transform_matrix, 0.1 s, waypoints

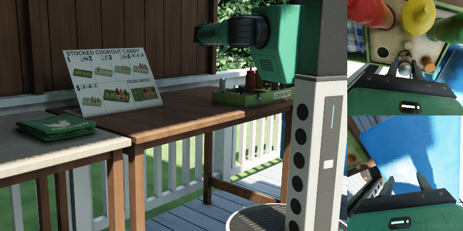R 365 -492 1029, 0 -1 -100, 18 -98 1, 63. L 362 -143 894, 0 1 -100, 38 -93 -1, 35. Base. Camera -1265 1086 1142, 90 -37 -21, -38 -92 0
right matrix: 0.984 0.177 -0.001 0.365 0.177 -0.984 -0.007 -0.492 -0.002 0.007 -1.000 1.029; gripper: 0.063
left matrix: 0.926 0.378 0.001 0.362 0.378 -0.926 0.008 -0.143 0.004 -0.008 -1.000 0.894; gripper: 0.035
base: 0.000 0.000 0.000

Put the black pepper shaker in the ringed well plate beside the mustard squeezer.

right matrix: 0.986 0.166 0.000 0.366 0.166 -0.986 -0.006 -0.492 -0.001 0.005 -1.000 1.030
left matrix: 0.929 0.370 -0.002 0.361 0.370 -0.929 0.005 -0.143 0.000 -0.005 -1.000 0.886; gripper: 0.029
